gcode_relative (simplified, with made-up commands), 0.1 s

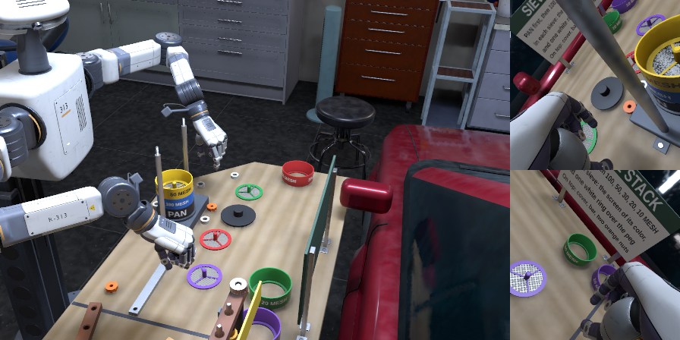R 502 -342 153, 0 0 -100, 98 20 0, 11, tips 15 28 125, 15 66 125, 6 43 74, -10 40 66, -21 39 60. L 463 159 113, 0 0 -100, -79 62 -1, 30, tips 14 -16 124, 15 -78 125, 6 -44 74, -10 -40 66, -22 -39 60. Base. Camera 766 -1144 917, -10 84 -53, 99 14 3

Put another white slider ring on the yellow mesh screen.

T2 G91 G1 X-8.3 Y7.0 Z-15.2 A0.1 B0.3 C-2.1 S30.4
